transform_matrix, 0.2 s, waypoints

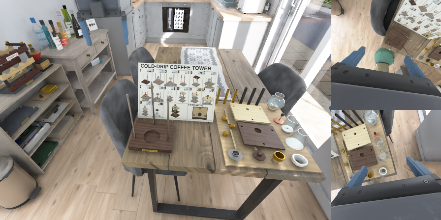R 499 -688 276, 44 -8 -90, -26 -97 -3, 110. L 714 125 463, 0 0 -100, 0 -100 0, 110. Base. Camera 142 -12 645, 75 -7 -66, -9 -100 0
right matrix: 0.863 -0.258 0.435 0.499 -0.247 -0.965 -0.084 -0.688 0.442 -0.035 -0.896 0.276; gripper: 0.110
left matrix: 1.000 0.000 -0.003 0.714 0.000 -1.000 0.002 0.125 -0.003 -0.002 -1.000 0.463; gripper: 0.110
base: 0.000 0.000 0.000

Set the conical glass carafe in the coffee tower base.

right matrix: 0.858 -0.249 0.450 0.507 -0.235 -0.968 -0.089 -0.686 0.457 -0.030 -0.889 0.268
left matrix: 1.000 0.000 -0.002 0.714 0.000 -1.000 0.002 0.125 -0.002 -0.002 -1.000 0.465
